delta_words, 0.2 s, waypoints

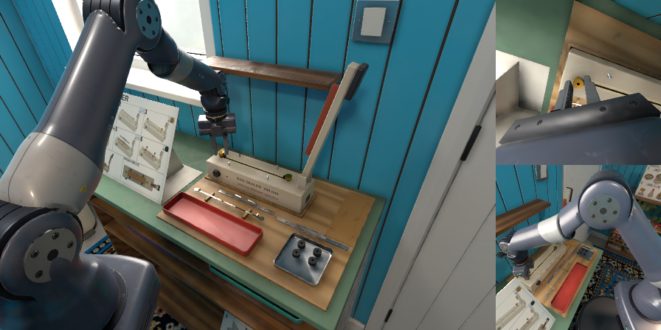R -116 496 768, 0 100 0, 100 0 4, 24. Base. Camera 600, -3 59 81, 100 6 0

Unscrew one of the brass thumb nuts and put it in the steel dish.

R right 0 ccw 2 B500500500
